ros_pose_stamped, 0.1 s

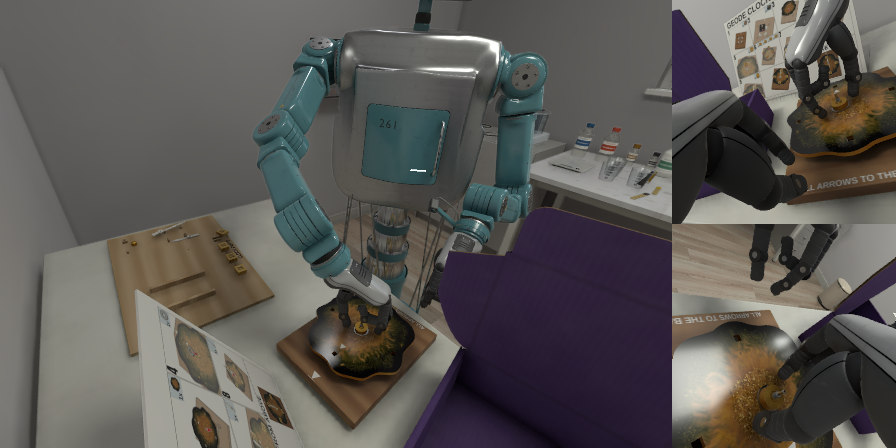R 554 -12 859, 0 0 -100, 1 100 0, 25, tips 15 19 125, 15 75 126, 7 44 74. L 473 94 877, 21 -30 -93, -96 12 -25, 5, tips 15 -32 124, 16 -61 125, 6 -44 75. Base. Camera 953 16 1288, -85 -18 -50, -24 97 5
right_pose: {position: {x: 0.5537, y: -0.0117, z: 0.8587}, orientation: {x: -0.006, y: -1.000, z: 0.000, w: 0.000}}
right_gripper: {position: 0.0254}
right_thumb: {thumb_x: 0.0153, thumb_y: 0.0189, thumb_z: 0.1246}
right_index: {index_x: 0.0150, index_y: 0.0746, index_z: 0.1257}
right_middle: {middle_x: 0.0067, middle_y: 0.0440, middle_z: 0.0739}
left_pose: {position: {x: 0.4732, y: 0.0945, z: 0.8774}, orientation: {x: 0.635, y: -0.750, z: 0.184, w: 0.018}}
left_gripper: {position: 0.0052}
left_thumb: {thumb_x: 0.0147, thumb_y: -0.0323, thumb_z: 0.1240}
left_index: {index_x: 0.0155, index_y: -0.0613, index_z: 0.1249}
left_middle: {middle_x: 0.0062, middle_y: -0.0437, middle_z: 0.0745}
base: {forward: 0.0000, left: 0.0000, turn_left: 0.000}

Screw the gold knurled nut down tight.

right_pose: {position: {x: 0.5538, y: -0.0117, z: 0.8589}, orientation: {x: -0.006, y: -1.000, z: 0.000, w: 0.000}}
right_gripper: {position: 0.0217}
right_thumb: {thumb_x: 0.0154, thumb_y: 0.0229, thumb_z: 0.1246}
right_index: {index_x: 0.0149, index_y: 0.0706, index_z: 0.1257}
right_middle: {middle_x: 0.0066, middle_y: 0.0440, middle_z: 0.0741}
left_pose: {position: {x: 0.4732, y: 0.0946, z: 0.8774}, orientation: {x: 0.635, y: -0.750, z: 0.184, w: 0.018}}
left_gripper: {position: 0.0055}
left_thumb: {thumb_x: 0.0147, thumb_y: -0.0320, thumb_z: 0.1241}
left_index: {index_x: 0.0153, index_y: -0.0618, index_z: 0.1249}
left_middle: {middle_x: 0.0062, middle_y: -0.0435, middle_z: 0.0745}
base: {forward: 0.0000, left: -0.0001, turn_left: 0.000}
